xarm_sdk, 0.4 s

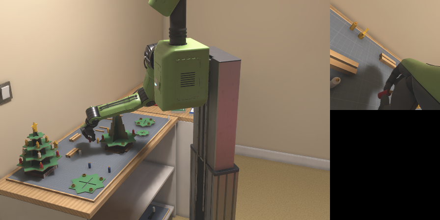R 352 -537 55, -23 -13 -96, 46 -89 1, 1, tips 17 34 106, 19 57 108, 7 45 64, -10 42 58. Base. Camera 505 1256 949, -28 -88 -38, -95 31 -1
arm.set_servo_cartesian([351.9, -536.6, 54.9, 179.5, 15.5, 27.4])
arm.set_gripper_position(11)
arm.move_thumb(17.3, 34.4, 105.7)
arm.move_index(19.0, 56.8, 107.6)
arm.move_middle(6.8, 44.6, 64.3)
arm.move_ring(-9.9, 42.2, 57.8)
base.move(0.0, 0.0, 0.0)

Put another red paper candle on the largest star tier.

arm.set_servo_cartesian([341.6, -444.6, 92.5, 181.4, 14.5, 43.2])
arm.set_gripper_position(1)
arm.move_thumb(17.1, 36.3, 104.6)
arm.move_index(19.4, 53.1, 105.9)
arm.move_middle(6.8, 44.8, 63.9)
arm.move_ring(-9.9, 41.6, 58.3)
